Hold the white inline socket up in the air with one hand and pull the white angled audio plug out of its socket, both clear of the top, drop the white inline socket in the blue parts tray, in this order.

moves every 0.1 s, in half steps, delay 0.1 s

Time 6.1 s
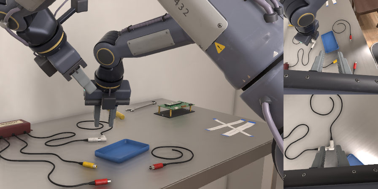C512 R479582516490590543598500522026e551504456 L475545462543568559554532422030e495476370

R504496498 L506498499
hold
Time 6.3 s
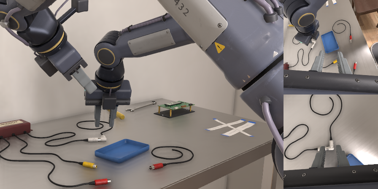C512 R480582516490590543598500522026e551503456 L475545463543568559554532422030e495476370

hold
R502514507
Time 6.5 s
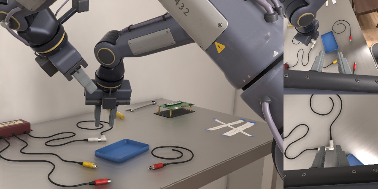C512 R480581516490590543598500522026e551503456 L475545462543568559554532422030e495476370

R502530517
R501540521
